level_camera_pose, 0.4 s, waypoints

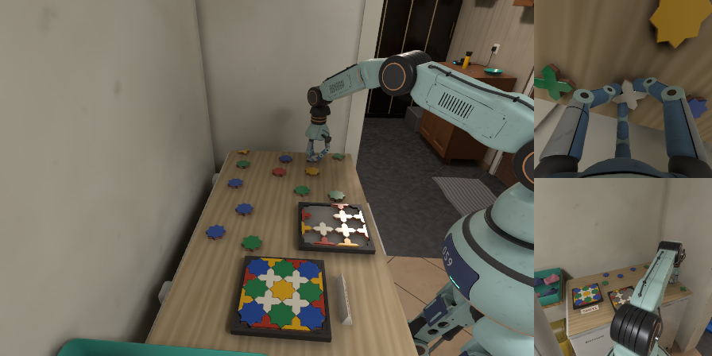R 192 564 1077, 0 100 0, -97 0 23, 25, tips 0 -12 147, 22 12 147, -22 12 147. Base. Camera 591, -1 52 85, 100 1 0
R548641519500600500403500523025t500500500i500500500m500500500 B500500500

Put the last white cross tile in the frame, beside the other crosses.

R548641519500600500403499524008t500504499i497498499m503498499
